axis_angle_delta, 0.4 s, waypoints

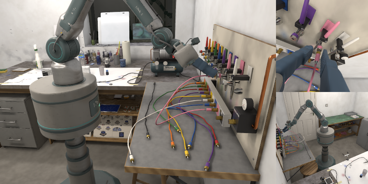R 728 -162 1112, 81 -20 -55, -3 -95 31, 28. Base. Camera 545 -967 1363, -14 91 -38, 99 13 -4

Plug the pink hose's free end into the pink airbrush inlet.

position: 0.1 0.0 0.0; rotation: -0.99 -0.12 0.00 3.6
base: 0.0 0.0 0.0
